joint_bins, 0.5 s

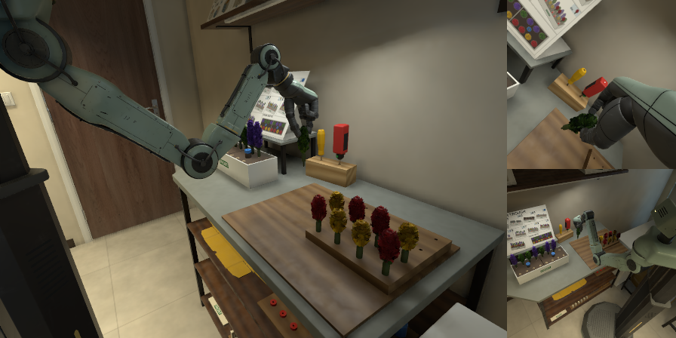R joints 48 40 103 -3 -104 -17, 518 -487 240, -12 -17 -98, 80 -60 1, 20, tips 20 29 149, 20 80 150, 8 54 76, -13 51 67. Torso joints 613. Base. Camera -368 -574 446, 89 27 -35, 27 -96 -8

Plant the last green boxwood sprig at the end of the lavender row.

75 128 132 99 121 155 10 128 128 128 128 128 128 128 128 128 128 128 128 128 128 128 128
